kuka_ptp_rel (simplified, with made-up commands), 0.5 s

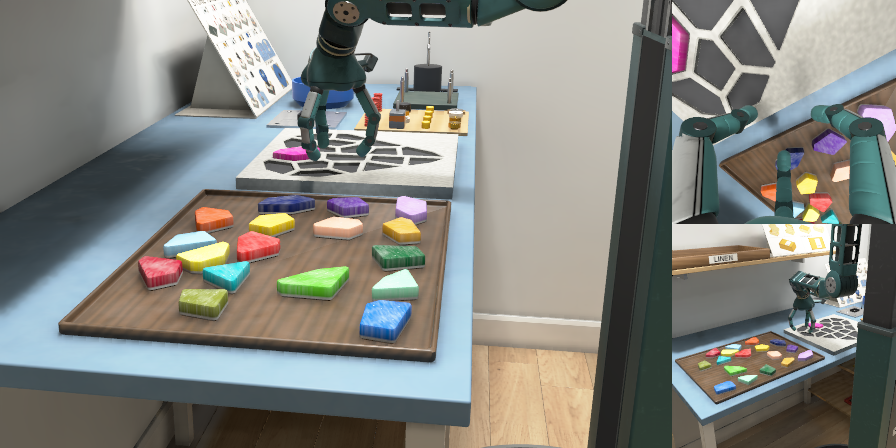R joints 12 -5 95 -34 -67 -120, 371 -121 80, 1 0 -100, -43 90 0, 72, tips 0 -44 153, 39 22 153, -38 22 152. Torso joints 834. Base. Camera 262 1184 395, 8 -94 -32, -100 -8 0

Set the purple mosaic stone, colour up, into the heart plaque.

PTP_REL {A1 -21.93, A2 -5.34, A3 0.83, A4 -4.86, A5 -6.42, A6 17.20}
